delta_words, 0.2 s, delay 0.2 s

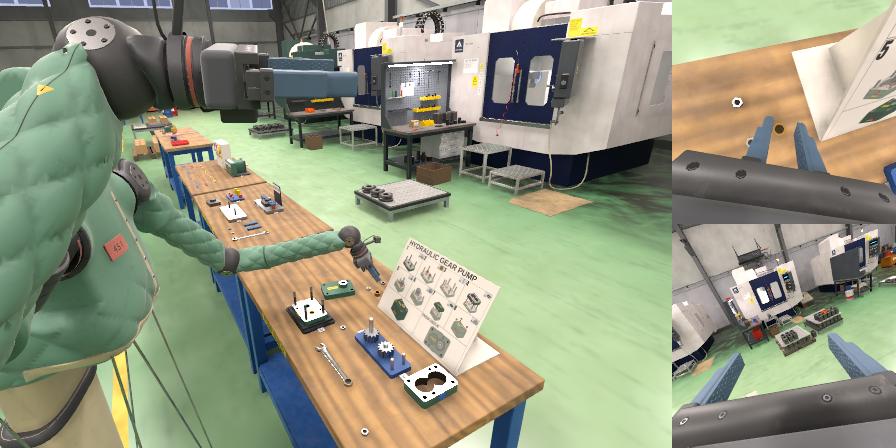R -4 8 416, 98 7 18, 18 11 -98, 110. L 127 791 1330, 50 86 -1, -1 -1 -100, 29. Base. Camera 881, -2 38 92, 100 5 0

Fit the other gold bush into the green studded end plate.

R right 1 tipaway 0 L right 1 down 38 tipaway 0 B500500500
